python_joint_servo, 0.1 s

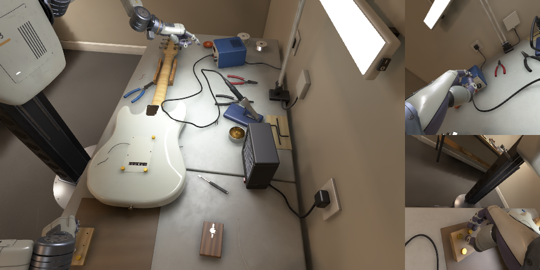R joints 87 64 -117 90 119 -85 -133, 397 -377 35, 1 0 -100, -87 49 0, 17, tips 15 31 124, 24 63 126, 7 63 126, -10 40 66, -22 40 59. L joints 44 98 -76 135 4 -63 106, 429 464 138, 32 20 -93, -79 -48 -37, 0, tips 33 -78 94, 29 -110 121, 5 -40 64, -10 -37 59, -22 -37 54. Torso joints 641. Base. Camera 791 -405 716, -19 58 -79, 95 31 0
right.servo_j([1.526, 1.117, -2.035, 1.568, 2.074, -1.475, -2.328])
right.gripper.move(0.017)
right.move_thumb(0.015, 0.031, 0.124)
right.move_index(0.024, 0.063, 0.126)
right.move_middle(0.007, 0.063, 0.126)
right.move_ring(-0.010, 0.040, 0.066)
right.move_little(-0.022, 0.040, 0.059)
left.servo_j([0.769, 1.716, -1.323, 2.355, 0.076, -1.107, 1.848])
left.gripper.move(0.000)
left.move_thumb(0.033, -0.078, 0.094)
left.move_index(0.029, -0.110, 0.121)
left.move_middle(0.005, -0.040, 0.064)
left.move_ring(-0.010, -0.037, 0.059)
left.move_little(-0.022, -0.037, 0.054)
torso.move(0.641)
base.move(0.000, 0.000, 0.000)

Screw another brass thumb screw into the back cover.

right.servo_j([1.527, 1.119, -2.035, 1.569, 2.074, -1.475, -2.328])
right.move_thumb(0.015, 0.030, 0.124)
right.move_middle(0.006, 0.063, 0.125)
left.move_thumb(0.033, -0.078, 0.095)
left.move_index(0.029, -0.111, 0.121)
